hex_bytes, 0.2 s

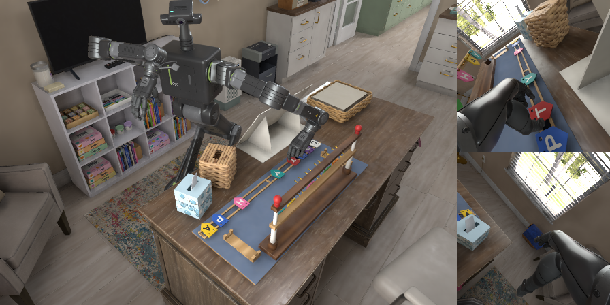R -324 689 1149, 0 100 1, -43 0 -90, 96, tips 15 -12 123, 21 106 124, 4 106 125, -13 107 122, -28 104 102. L 303 1002 1244, -10 99 10, 69 0 73, 31, tips 15 -15 124, 15 -78 125, 7 -44 74, -10 -40 66, -22 -39 59. Base. Camera 1838, -1 62 78, 100 1 0

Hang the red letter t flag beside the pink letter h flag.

8008008008008008000008008008008008008008008008008008008008008008007ED7F6869800800800ADD800800800800800800800800800800800800800800800800800800
